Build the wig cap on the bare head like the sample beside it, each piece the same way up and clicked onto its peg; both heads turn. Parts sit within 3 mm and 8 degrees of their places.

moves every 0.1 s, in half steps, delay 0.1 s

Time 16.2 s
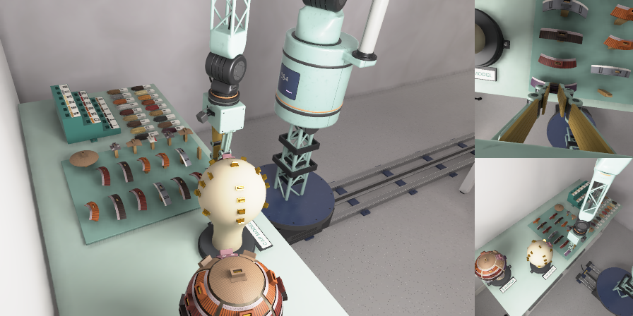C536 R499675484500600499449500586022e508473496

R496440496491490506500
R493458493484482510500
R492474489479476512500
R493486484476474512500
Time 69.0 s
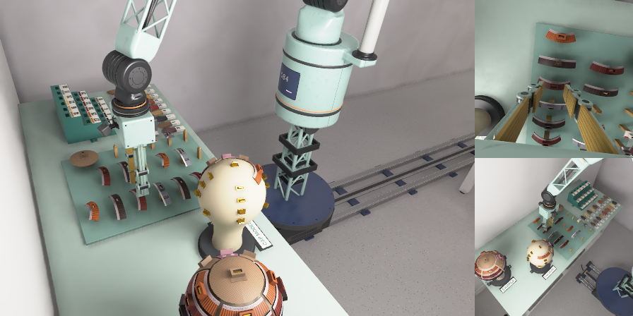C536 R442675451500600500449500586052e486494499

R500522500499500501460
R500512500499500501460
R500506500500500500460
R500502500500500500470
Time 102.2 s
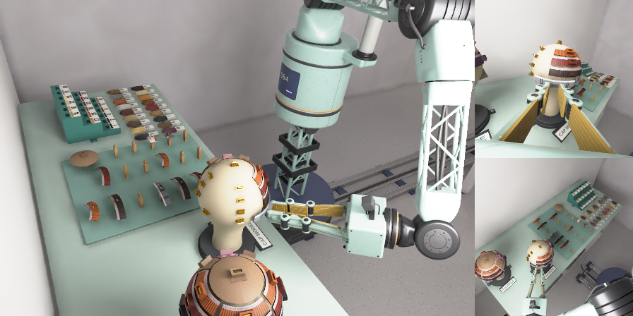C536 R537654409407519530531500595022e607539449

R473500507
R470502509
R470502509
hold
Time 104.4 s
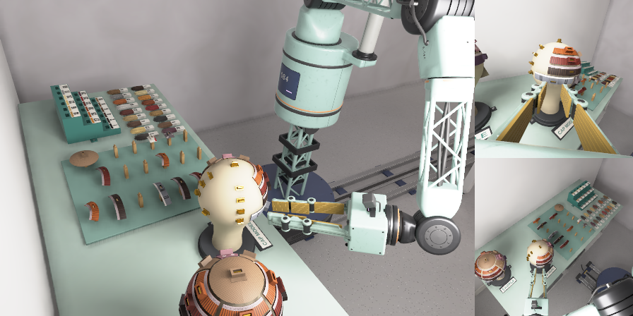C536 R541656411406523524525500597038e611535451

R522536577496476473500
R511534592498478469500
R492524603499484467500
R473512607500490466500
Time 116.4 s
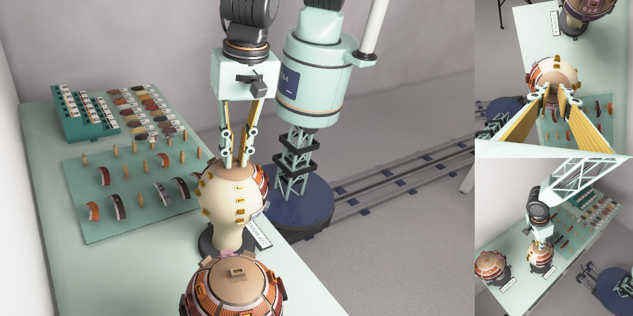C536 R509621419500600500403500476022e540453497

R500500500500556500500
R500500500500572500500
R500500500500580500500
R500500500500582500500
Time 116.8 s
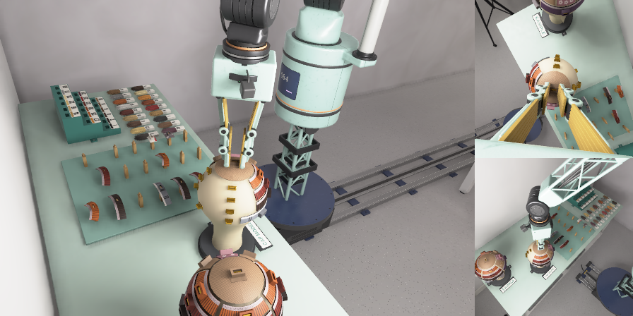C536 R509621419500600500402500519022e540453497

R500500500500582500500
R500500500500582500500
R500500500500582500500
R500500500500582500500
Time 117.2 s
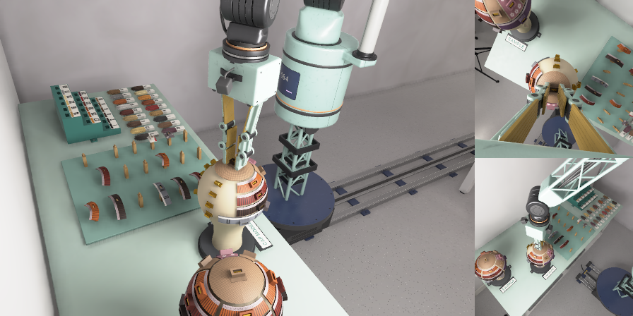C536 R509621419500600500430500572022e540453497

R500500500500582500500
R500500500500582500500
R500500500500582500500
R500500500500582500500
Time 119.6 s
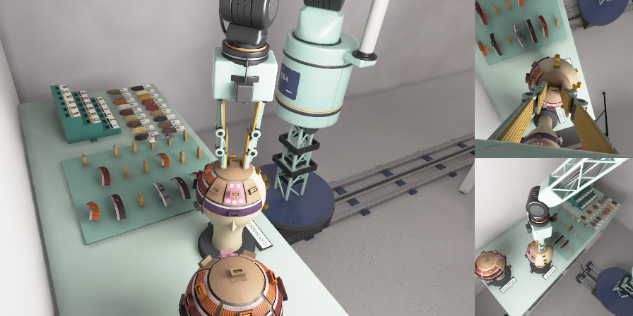C536 R509621419500600500600500507038e540454497

hold
R500486503500498500500
R497472508499492499500
R488472525499480499500
R480486542499470496514
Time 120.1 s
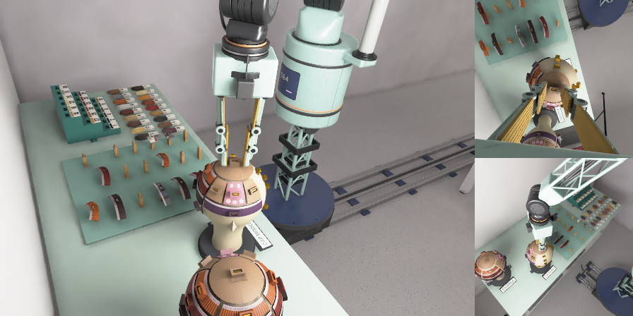C536 R508618420501600500599500511038e540450500

R472498558500464494500
R467504569502462493500
R465512576503462494500
R461520580503462494500
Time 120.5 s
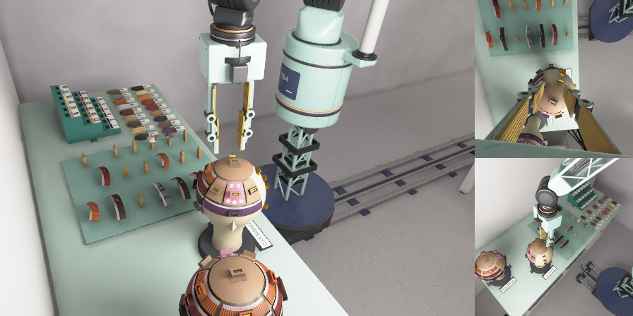C536 R502617433504600500593496537052e533447507

R459526581503462494500
R458530583503462494500
R458532583504464496500
R456534584504464496500
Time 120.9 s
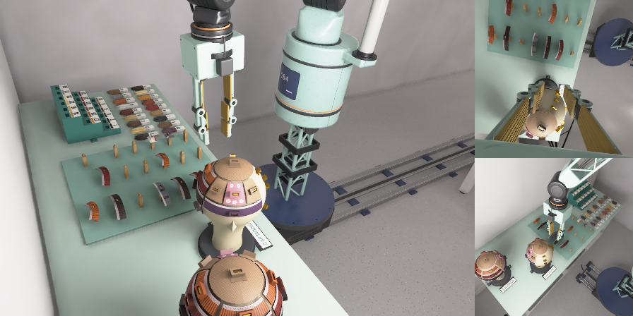C536 R493623450508600502578493562052e524447512

R456536587504462493500
R456538587503462494500
R456538587503462494500
R458536586503462494500
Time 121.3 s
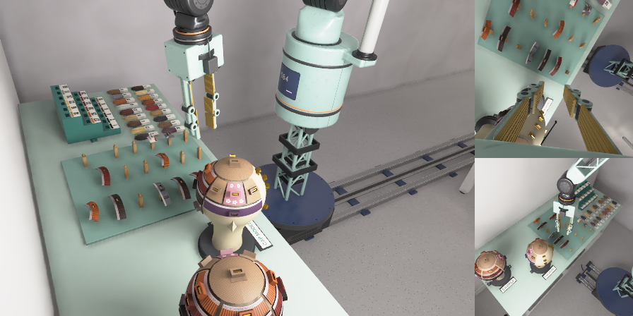C536 R484631469512599505558489581052e512449517

R458540586502462493500
R456542584502462493500
R455540586500462494500
R458540586500462494500
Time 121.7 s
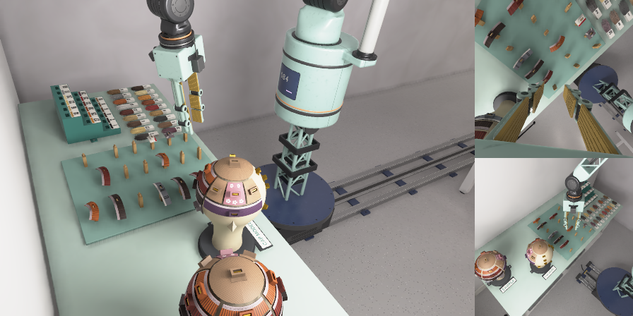C536 R475640487516598508532487594052e500454523

R459540584500464494500
R459542581500464492500
R459542581500462492500
R459544581499462493500
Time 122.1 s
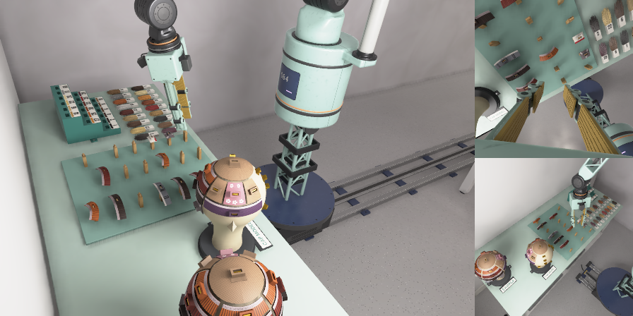C536 R466648505520597511504488599052e486460529

R461542577496464493500
R462544576496464493500
R465544573496464493500
R469544569497464491500
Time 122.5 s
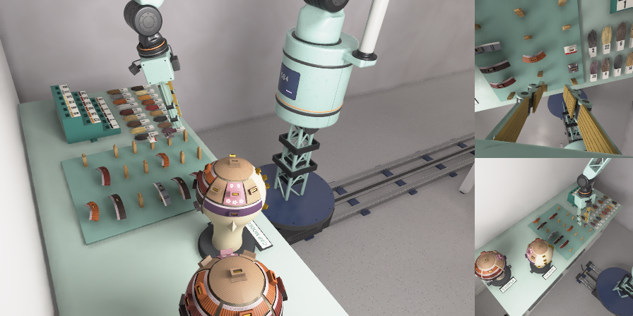C536 R457658522524596513476493597052e473468537

R471544562496464493500
R475544552496466493500
R484540535496476496500
R491536517499486499500
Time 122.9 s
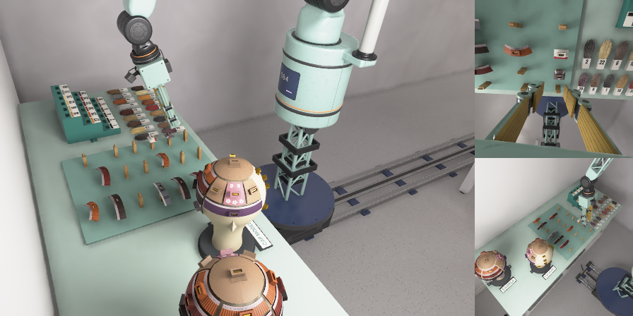C536 R452667534527595515452500588052e464477542

R497522506
hold
hold
hold
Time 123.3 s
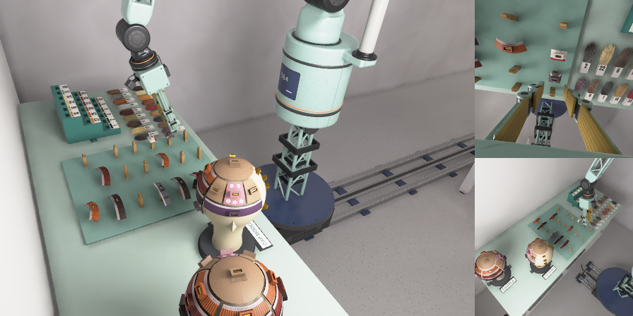C536 R451671536527595516449500586052e463479541

R499518499
R500534497
R500538497
R500526500500500500460
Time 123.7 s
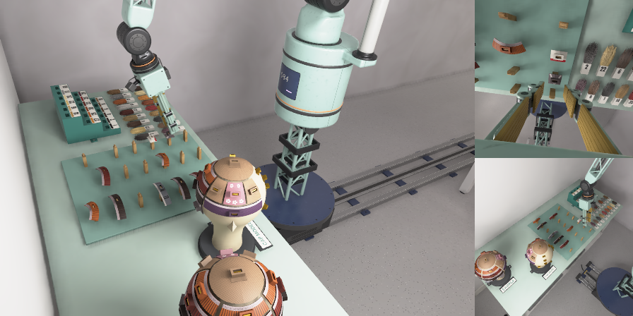C536 R451676535527595516449500586052e460484540

R500516503500500500460
R500510500499500501460
R500504500499500501460
R500500500500500500461
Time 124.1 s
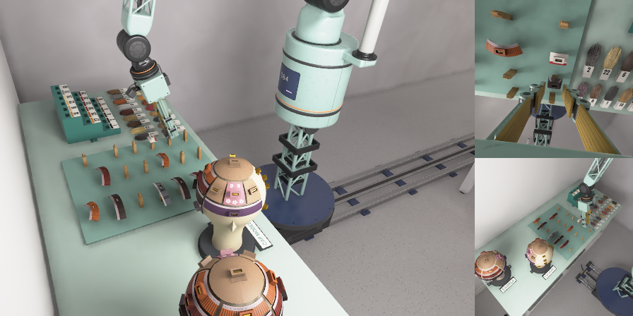C536 R451679535527595516449500586032e459486539

hold
hold
hold
hold
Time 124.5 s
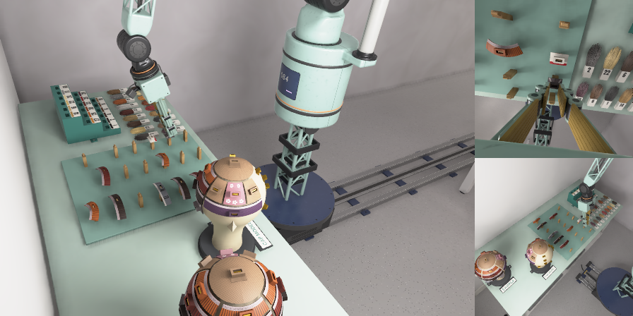C536 R451679535527595516449500586022e459486539

R501480499499500501500
R507462493497502503500
R529456466491506511500
R550468440484510518500
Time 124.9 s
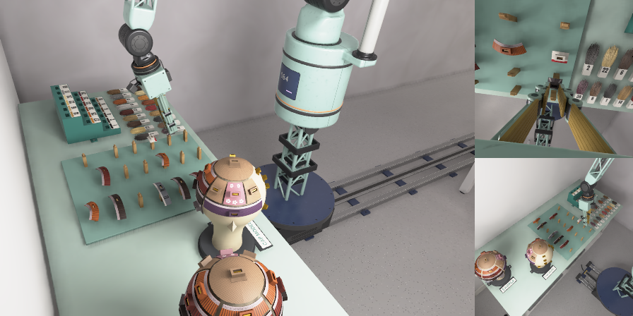C536 R453673533524596512451501587022e464478539

R566474425483510522500
R570476420484508521500
R572480419488508520500
R572482419490508518500
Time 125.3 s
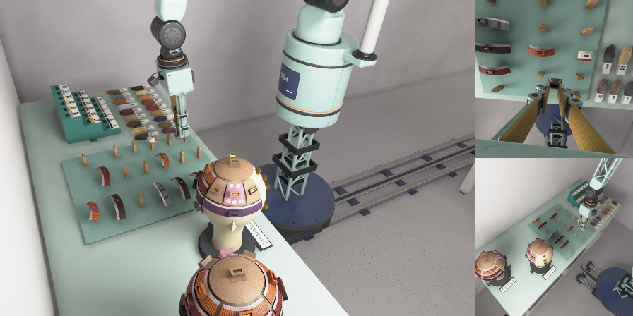C536 R468668516507600502456501590022e480468528

R570484420491506520500
R568484423493506521500
R563484424495506521500
R563482424497504520500
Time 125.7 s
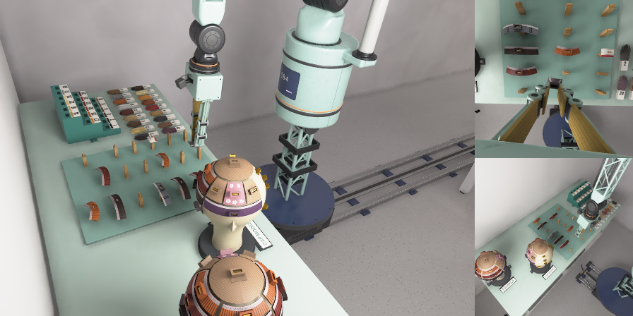C536 R483665500491600497461499592022e499463512

R563488430497504523500
R563488433497506523500
R562490434497504523500
R562492440498504521500
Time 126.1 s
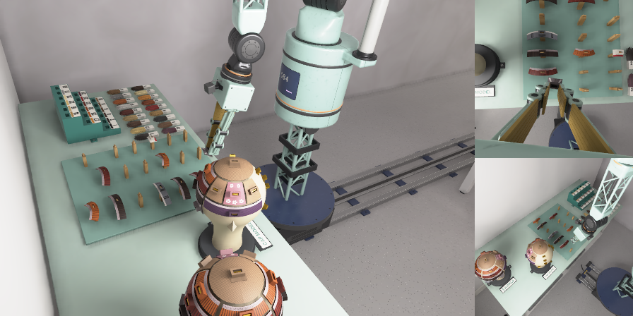C536 R497662486474597496465495593022e522463496

R562494440497504523500
R563494439495504524500
R562494440495504524500
R560496441497504525500
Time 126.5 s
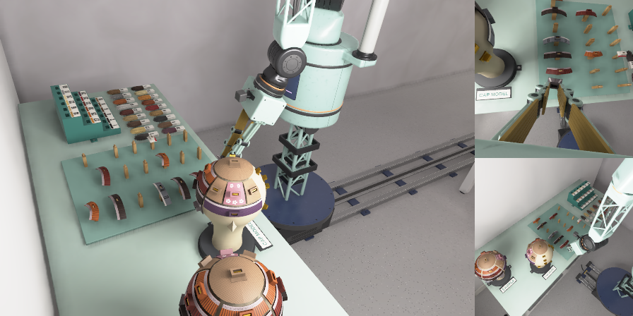C536 R510661473458591494469491595022e547466483

R563498441497504525500
R563498439495504527500
R566498439494506528500
R569498433493506530500
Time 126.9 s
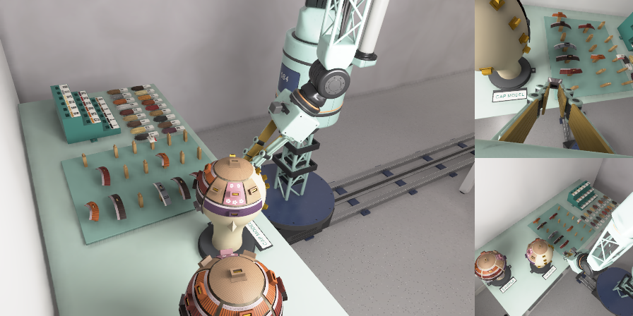C536 R523660461442581494475489596022e573474473

R572498430492508532500
R572498425491508537500
R569500422491510537500
R562502420491512537500
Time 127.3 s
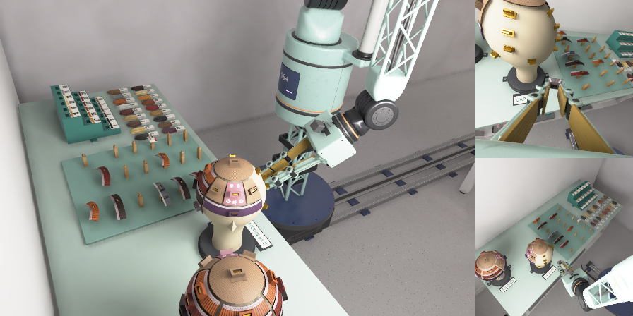C536 R539660445424565496485489598022e601488465

R551500417491512537500
R535500416491514537500
R521498415492516535500
R508496417492518532500
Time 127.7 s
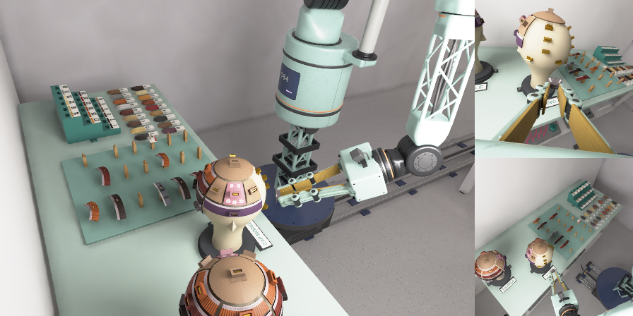C536 R548659428410544505501491600022e616510458

R500494419492518532500
R490492423494518531500
R481492432495520532500
R478490446497520531500
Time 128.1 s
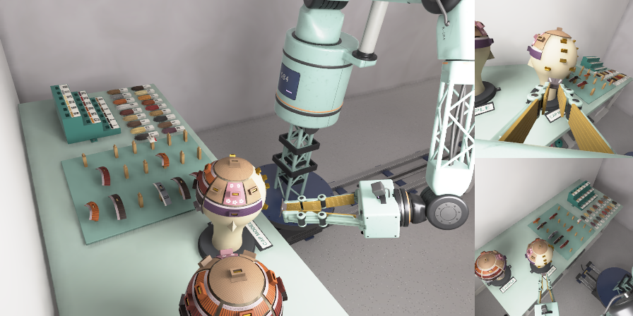C536 R548658412406526522522496598022e616533452

R472492463497516525500
R465492487500508517500
R463492499500502508500
R475496502
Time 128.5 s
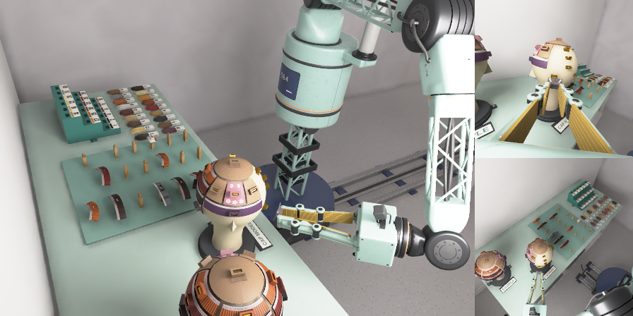C536 R542656408406515531531500595022e611547449

hold
hold
hold
hold
hold
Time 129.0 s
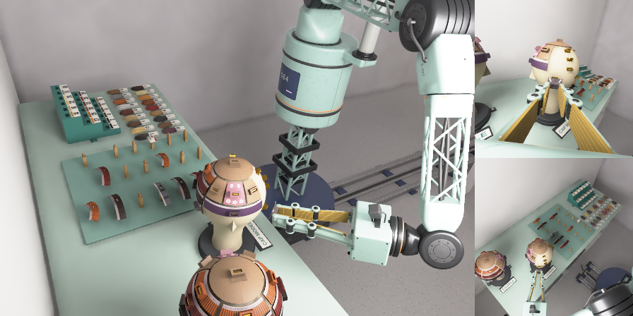C536 R541656408406515531531500595022e610546449

hold
R499500499
hold
hold
hold
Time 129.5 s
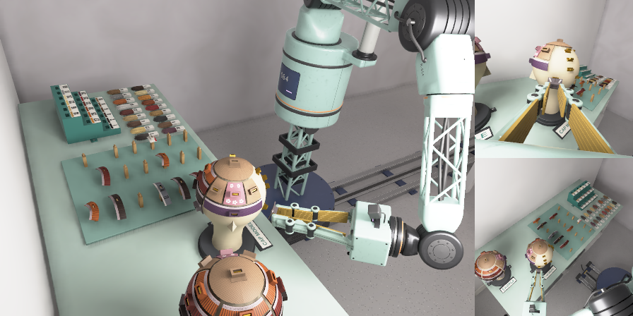C536 R541656408406515531531500595022e610546449

R490498504
R484496507
R480494508
R483496505
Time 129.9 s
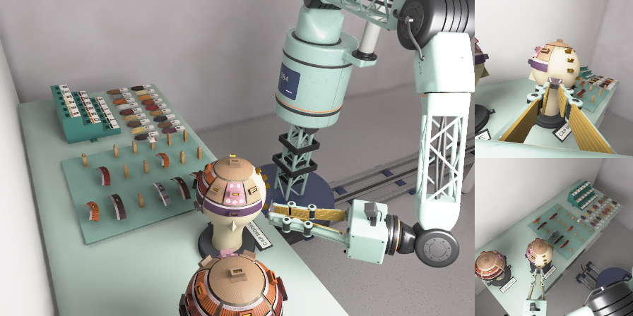C536 R538655409406515530531500595022e608545449

R482498507
R479498507
R474498508
R472500508
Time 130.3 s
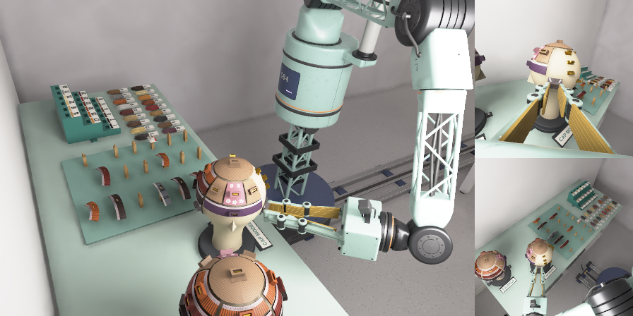C536 R536655410406515530531500595022e607543449

R473500510
hold
R474500508
hold
R474500508
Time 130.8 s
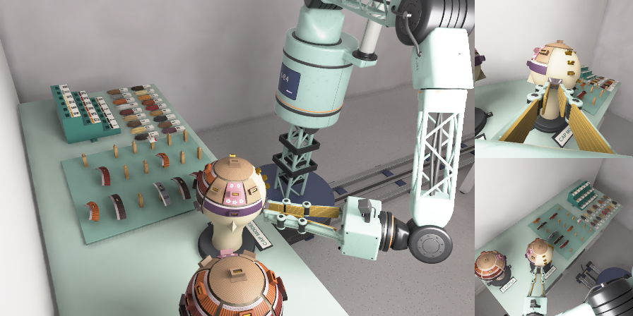C536 R536655410406515530530500595022e607543449

R487500504500500500500
R501500499
R501500499
hold
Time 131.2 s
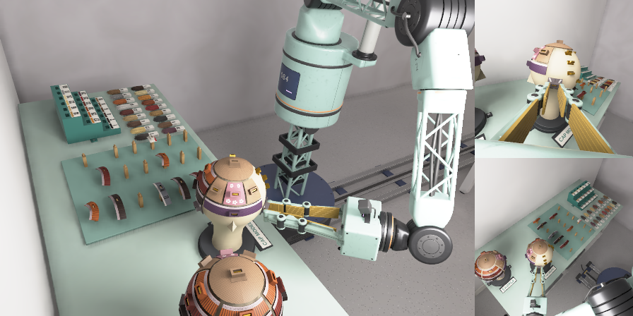C536 R536655410406515531531500595022e607544449

R497502500
hold
R499500499500500500516
R497500500
R497500500
hold
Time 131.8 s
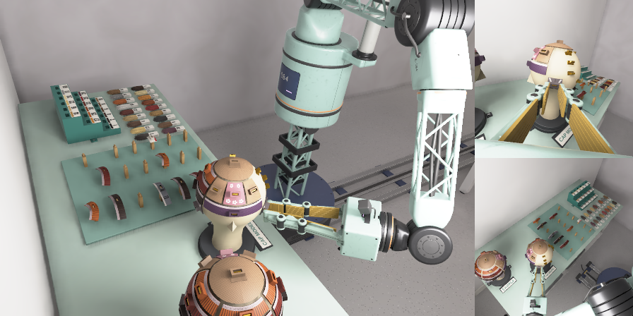C536 R536655410406514530531500595035e607544449

hold
R500500500
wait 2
R514500495500498500500
R526500486499492499500
